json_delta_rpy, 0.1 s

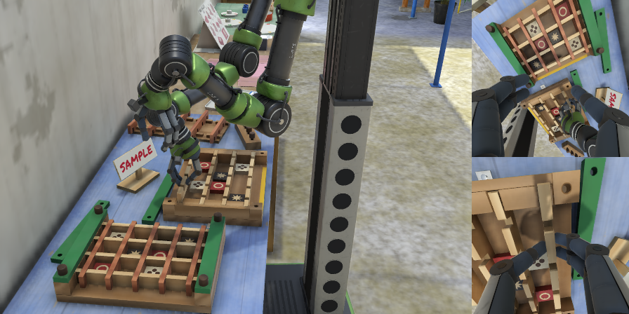R 394 157 95, 7 -5 -100, 99 -14 8, 6, tips 0 -11 144, 12 12 146, -12 12 147. L 440 391 350, 3 2 -100, 76 -64 1, 59, tips 0 39 146, 12 -38 147, -12 -38 147. Base. Camera 287 1548 914, -3 -88 -47, -100 3 1

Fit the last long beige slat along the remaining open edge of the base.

{"right": {"position": {"x": 0.4, "y": 0.6, "z": -3.3}, "grip": 0.00}}
